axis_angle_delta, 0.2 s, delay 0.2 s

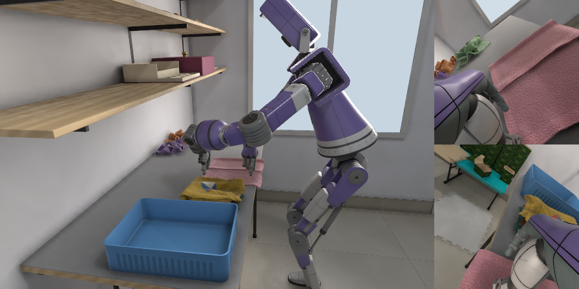R 290 148 57, -1 -1 -100, 8 100 -1, 25, tips 15 19 124, 15 75 125, 6 43 74, -10 40 66. L 499 165 58, 0 -1 -100, 0 100 -1, 25, tips 15 -19 124, 15 -75 125, 6 -44 74, -10 -40 66. Base. Camera 181 1299 569, 21 -92 -32, -98 -21 -3

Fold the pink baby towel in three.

right position: -0.2 1.0 -0.2; rotation: 0.93 -0.37 0.01 0.9; gripper: 2.5; thumb: 0.0 0.0 0.0; index: 0.0 0.0 0.0; middle: 0.0 0.0 0.0; ring: 0.0 0.0 0.0
left position: 0.2 -0.2 -0.3; rotation: 0.97 -0.25 0.01 0.6; gripper: 2.6; thumb: 0.0 0.0 0.0; index: 0.0 0.0 0.0; middle: 0.0 0.0 0.0; ring: 0.0 0.0 0.0
base: 0.0 0.0 0.0
